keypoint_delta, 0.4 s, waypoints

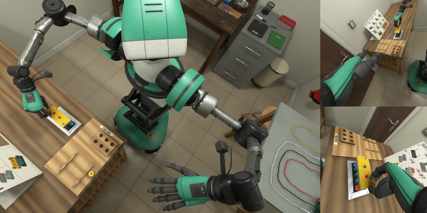R -457 844 311, 2 100 1, 28 1 -96, 16, tips 15 32 124, 24 61 125, 6 64 125, -11 43 56, -22 42 51. L 154 575 -1, 4 98 19, 97 -8 23, 49, tips 69 -87 87, 34 -146 93, 6 -157 98, -23 -147 95, -49 -123 82. Base. Camera 1798, 13 91 39, 99 -14 0

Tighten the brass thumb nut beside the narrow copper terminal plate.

R499499501496500503503500496t499498500i500503500m500503500r500499500l500500501 L500500500504499501495500499t500499500m499500500r500499498l501499501 B500500500
